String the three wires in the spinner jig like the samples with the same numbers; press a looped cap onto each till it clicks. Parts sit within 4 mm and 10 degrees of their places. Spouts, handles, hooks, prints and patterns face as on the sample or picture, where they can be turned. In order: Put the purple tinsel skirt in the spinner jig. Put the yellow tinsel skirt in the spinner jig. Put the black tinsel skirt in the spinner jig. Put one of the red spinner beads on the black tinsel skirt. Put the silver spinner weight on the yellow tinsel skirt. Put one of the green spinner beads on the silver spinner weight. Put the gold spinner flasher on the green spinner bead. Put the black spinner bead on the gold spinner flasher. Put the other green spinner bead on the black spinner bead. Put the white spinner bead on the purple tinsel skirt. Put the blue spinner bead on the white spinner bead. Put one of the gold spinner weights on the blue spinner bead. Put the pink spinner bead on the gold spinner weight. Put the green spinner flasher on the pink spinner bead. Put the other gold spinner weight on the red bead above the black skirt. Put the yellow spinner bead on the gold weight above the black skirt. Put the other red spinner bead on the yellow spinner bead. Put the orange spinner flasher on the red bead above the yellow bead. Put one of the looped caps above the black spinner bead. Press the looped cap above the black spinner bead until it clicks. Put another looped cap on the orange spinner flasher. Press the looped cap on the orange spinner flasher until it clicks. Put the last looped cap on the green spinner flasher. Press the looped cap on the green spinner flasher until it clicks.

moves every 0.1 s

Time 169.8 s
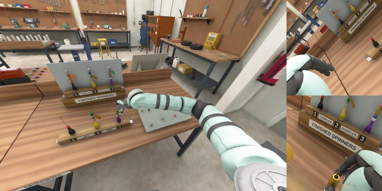C539 R467610341462590480453500588004t514526590i515548592m506538552e569574319 L386558248501600500534500406081t513510603i518411604m503410605e381550163 E480532

hold
hold
Rt501504498i501495497
R501498500t500501499i500498499
R501497500t500499500i500501500
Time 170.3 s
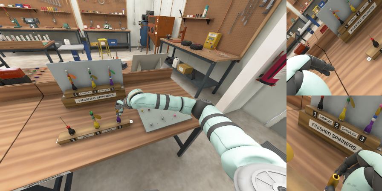C539 R467610341462590480453500588004t514526590i515548592m506538552e569574319 L386558248501600500534500406081t513510603i518411604m503410605e381550163 E480532

R502496500t500499500i500502500
R506496501t500498500i500502500
R512495504t500497500i500502500
R520492508t499494501i499507500m500500502
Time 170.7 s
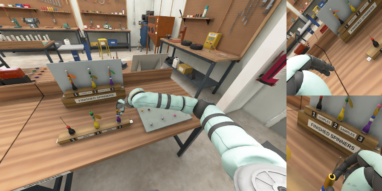C539 R470609342462590480453500589008t514524590i515551592m506538552e571573319 L386558248501600500534500406081t513510603i518411604m503410605e381550163 E480532

R528491510500501500500t500496500i499508500m500499505
R538497510500504500500t500499500
R546503509500506500500m499500505
R549507508500507500500m499500505
